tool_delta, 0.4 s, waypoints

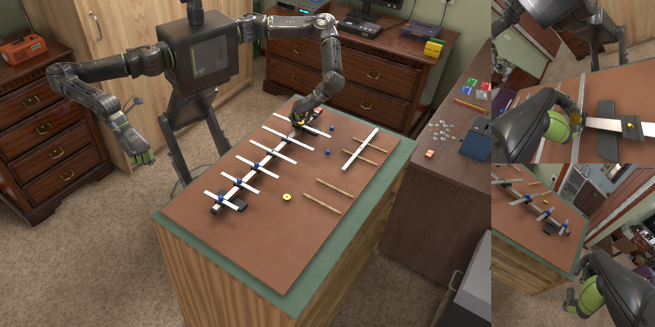R -368 914 953, 0 100 0, 76 1 -66, 15, tips 18 26 107, 17 68 107, 6 43 74, -10 40 66, -21 39 60. L 201 982 1244, 2 100 -2, 100 -2 -8, 20, tips 16 -31 124, 24 -66 126, 6 -66 125, -10 -43 56, -22 -42 51. Base. Camera 1926, -2 70 72, 100 3 0

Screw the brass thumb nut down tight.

R500500499500500500501t500500501i500500500m500500500r500500499l501500500 L498499500501500599485t499489497i499506498m500506498r500501500l500500500 B500500500
